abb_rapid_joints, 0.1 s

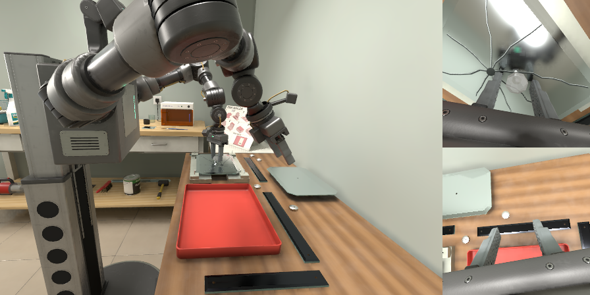R joints 119 48 -108 119 -72 -14 -20, 579 -309 204, 57 0 -82, 0 -100 0, 54. L joints 116 13 -130 111 -51 12 -151, 483 140 59, 0 0 -100, -44 90 0, 46. Torso joints 669. Base. Camera 293 -803 366, 21 94 -26, 98 -21 4
T_ROB_R: MoveAbsJ [118.8,47.7,-107.8,119.4,-72.1,-14.3,-19.8], vmax, fine, tool0;
T_ROB_R: g_MoveTo 54.2;
T_ROB_L: MoveAbsJ [115.8,13.5,-129.8,111.3,-50.6,12.4,-150.7], vmax, fine, tool0;
T_ROB_L: g_MoveTo 46.1;
Set_torso [669.4];
Set_base [0.0,0.0,0.0];

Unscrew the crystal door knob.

T_ROB_L: MoveAbsJ [115.8,13.5,-129.8,111.3,-50.6,12.4,-151.2], vmax, fine, tool0;
